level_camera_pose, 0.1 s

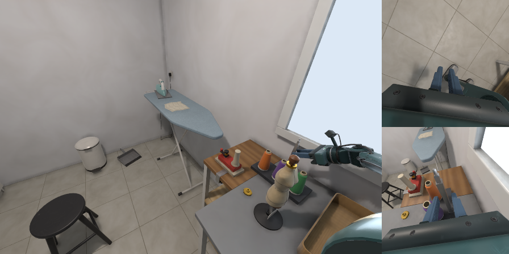R 504 474 554, -44 54 72, 85 0 53, 30. L -344 962 -176, -6 98 21, 66 -12 75, 15. Base. Camera 1449, 0 51 86, 100 0 0
R626618388456554572585500553030 L414741206494598521566488575015 B500500500

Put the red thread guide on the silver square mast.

R624613384451558565580500561030
